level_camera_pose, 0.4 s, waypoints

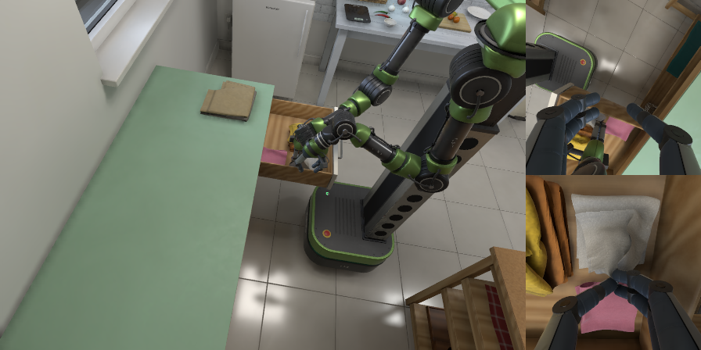R 258 1116 899, 0 100 -1, -2 -1 -100, 0, tips 0 -4 141, 12 7 144, -12 7 144. L 261 926 693, 0 100 0, -98 0 -20, 37, tips 0 27 146, 12 -27 147, -12 -27 147. Base. Camera 1190, 8 82 57, 100 -9 0
R565779475500600499498499400000t500500500i500500500m500500500 L565731423500600500402500480037t500500500i500500500m500500500 B500500500

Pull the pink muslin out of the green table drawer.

R566777475500600500503500400000t500511495i500490496m500489495 Lm500499500
